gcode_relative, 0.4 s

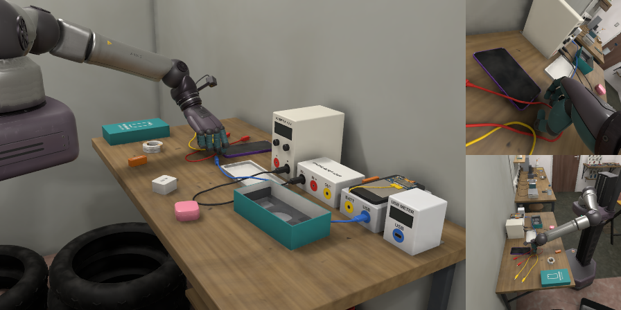R 600 106 7, 8 -1 -100, -5 -100 0, 15, tips 18 26 106, 17 68 108, 6 44 74, -10 41 64, -22 39 59. Base. Camera -146 -692 408, 67 65 -35, 70 -72 0

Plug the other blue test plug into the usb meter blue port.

G91 G1 X-14.1 Y-18.6 Z22.5 A0.2 B-1.1 C18.6 S14.1
M100 (ring) 0.0 -1.1 1.7
